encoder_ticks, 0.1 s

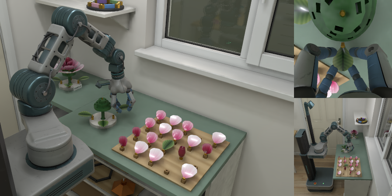R joints -68 67 35 102 8 35 -5, 558 117 82, 13 -11 -99, 99 1 13, 45, tips 0 -32 157, 32 0 158, 0 31 157, -31 0 157. Torso joints 578. Base. Camera -369 -664 771, 73 51 -47, 59 -81 4
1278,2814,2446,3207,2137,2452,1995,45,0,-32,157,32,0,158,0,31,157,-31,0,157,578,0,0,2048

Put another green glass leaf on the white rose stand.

1272,2815,2446,3214,2138,2446,2000,30,0,-27,155,21,-2,154,1,22,154,-23,-2,154,578,0,0,2048
